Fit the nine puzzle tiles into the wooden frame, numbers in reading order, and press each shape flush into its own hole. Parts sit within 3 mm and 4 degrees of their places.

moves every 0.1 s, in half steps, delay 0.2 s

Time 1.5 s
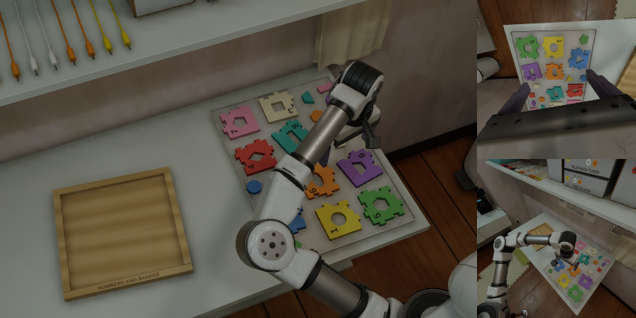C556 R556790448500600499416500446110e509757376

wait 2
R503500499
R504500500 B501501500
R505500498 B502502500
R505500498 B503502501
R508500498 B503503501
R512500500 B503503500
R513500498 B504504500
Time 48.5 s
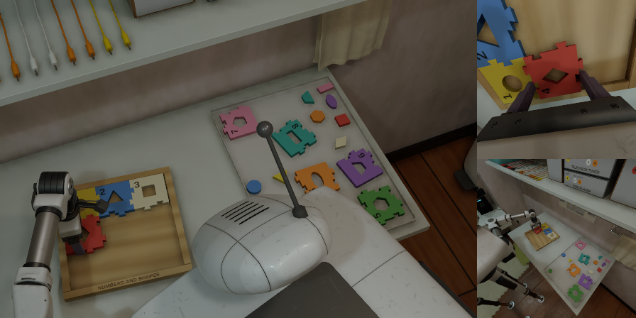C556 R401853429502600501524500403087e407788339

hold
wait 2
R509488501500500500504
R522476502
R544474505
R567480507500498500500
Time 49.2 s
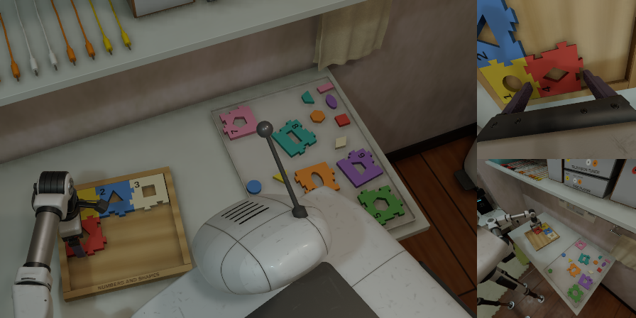C556 R401852429502600501524500403100e407788339

R589486513
R604490515500498500500
R616492516
R621494516500498500500
R621494516
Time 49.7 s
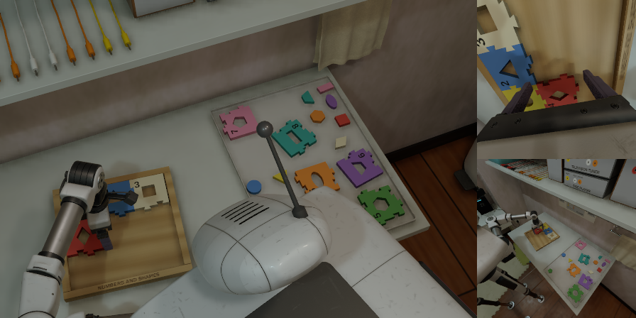C556 R421847432502600501525500403100e407784342

R622496517499498497500
R623498516499496497500
R623498516e501494591
R623498516500498500500e504494600
R622498517e516492615
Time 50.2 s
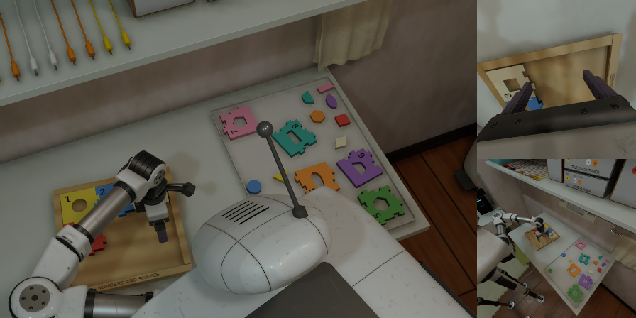C556 R453846436502600500528500404100e405780359

R622498517500498500500
R623500516501498498500
R623500516501498498500
R622500517501498498500
R624500518
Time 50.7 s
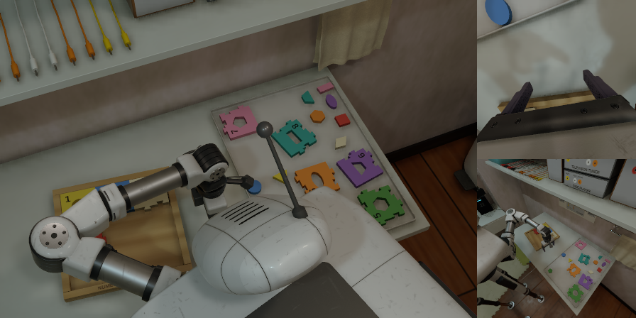C556 R486845440501600500530500404100e411777390

R625500517501498498500
R623500516
R623500516500498500500
R623500516500498500500
R623500516501498498500e609504578
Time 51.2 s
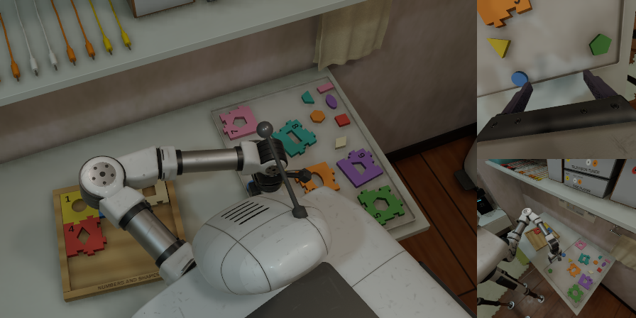C556 R519845444501600500531500405100e432774422

R622500514501498498500e611510567
R622502514
R623504516501498498500
R621504516
R616506516500498500500
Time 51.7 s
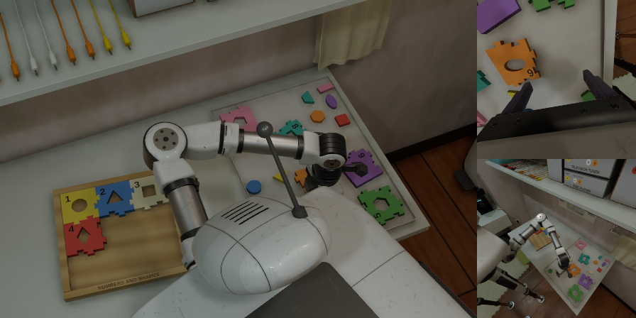C556 R555846448500600500533500406100e469775445

R607508515500498500500
R592510512501498498500
R574510510501498498500
R554512509
R535516508
